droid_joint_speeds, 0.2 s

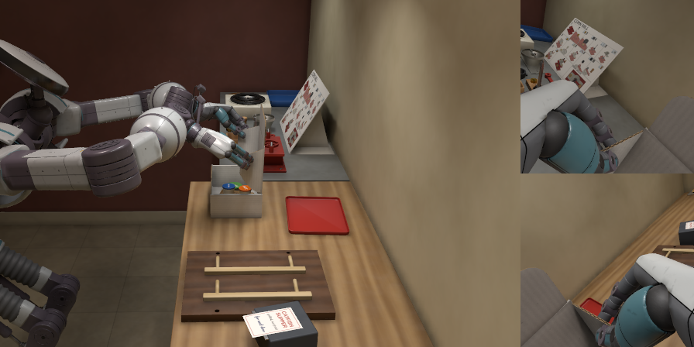R joints 144 38 -98 120 44 -95 163, 807 -69 206, 71 35 -61, 44 -90 0, 0, tips 22 46 153, 29 67 154, 6 65 153. L joints 118 49 -68 124 33 -100 142, 803 178 207, 72 -34 -61, -43 -90 0, 1, tips 22 -48 152, 30 -69 155, 6 -70 153. Torso joints 285. Base. Camera 740 -1707 866, 6 92 -40, 100 -6 3

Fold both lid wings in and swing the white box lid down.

[-0.03, -0.17, 0.02, -0.04, 0.01, -0.27, 0.22, 1.00, 0.000, 0.000, 0.000, -0.004, 0.005, 0.002, 0.000, 0.005, 0.002, 0.00, -0.16, -0.03, -0.01, -0.11, -0.30, 0.20, 1.00, 0.000, 0.000, 0.000, 0.000, 0.000, 0.000, 0.000, 0.000, 0.000, -0.001, 0.000, 0.000, 0.00]
